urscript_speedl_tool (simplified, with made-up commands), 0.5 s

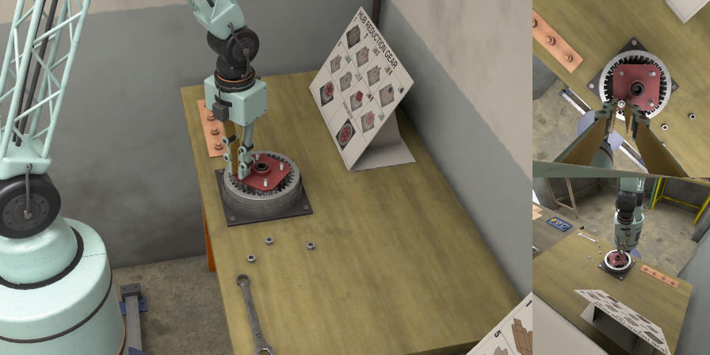R -77 1040 1256, 0 100 0, 76 0 -65, 17. Camera 1938, -1 65 76, 100 1 0

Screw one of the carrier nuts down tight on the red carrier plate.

speedl(in_tool([0.003, -0.007, 0.000, -0.02, 0.01, 1.49]), a=5)
rq_move(237)
